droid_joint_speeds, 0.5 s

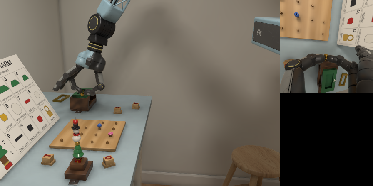R joints 41 60 17 93 10 20 -43, 761 -292 905, 29 19 -94, 96 -1 29, 6, tips 0 -17 158, 30 98 175, 0 13 160, -30 97 175. Torso joints 680. Base. Camera 482 778 1261, 4 -95 -31, -100 -4 0

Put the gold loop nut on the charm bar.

[-0.08, 0.12, 0.30, -0.18, -0.71, 0.37, -1.06, 1.00, 0.000, 0.000, 0.000, 0.000, 0.000, 0.000, 0.000, 0.000, 0.000, 0.000, 0.000, 0.000, 0.000, 0.000, 0.000, 0.000]
